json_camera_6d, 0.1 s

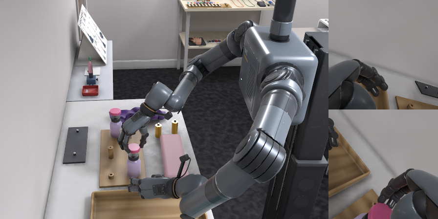R -111 138 1429, -3 85 52, -90 20 -39, 39, tips 16 20 123, 26 74 124, 6 77 124, -14 43 56. L -69 236 1292, -32 1 95, 93 -17 32, 56, tips 17 -10 124, 27 -82 125, 6 -83 124, -13 -40 67. Base. Camera 1002, 2 -86 -51
{"right": {"position": [-0.111, 0.138, 1.429], "rotation": [0.435, 0.479, -0.762, -0.900, 0.203, -0.386], "gripper": 0.039, "thumb": [0.016, 0.020, 0.123], "index": [0.026, 0.074, 0.124], "middle": [0.006, 0.077, 0.124], "ring": [-0.014, 0.043, 0.056]}, "left": {"position": [-0.069, 0.236, 1.292], "rotation": [-0.161, -0.986, -0.044, 0.934, -0.166, 0.316], "gripper": 0.056, "thumb": [0.017, -0.010, 0.124], "index": [0.027, -0.082, 0.125], "middle": [0.006, -0.083, 0.124], "ring": [-0.013, -0.040, 0.067]}, "base": [0.000, 0.000, 0.000]}

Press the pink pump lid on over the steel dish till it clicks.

{"right": {"position": [-0.111, 0.138, 1.428], "rotation": [0.435, 0.479, -0.763, -0.900, 0.203, -0.385], "gripper": 0.024, "thumb": [0.018, 0.046, 0.116], "index": [0.025, 0.061, 0.121], "middle": [0.006, 0.063, 0.120], "ring": [-0.014, 0.043, 0.056]}, "left": {"position": [-0.069, 0.236, 1.292], "rotation": [-0.161, -0.986, -0.045, 0.934, -0.167, 0.316], "gripper": 0.056, "thumb": [0.017, -0.010, 0.124], "index": [0.027, -0.083, 0.125], "middle": [0.006, -0.083, 0.124], "ring": [-0.013, -0.040, 0.067]}, "base": [0.000, 0.000, 0.000]}
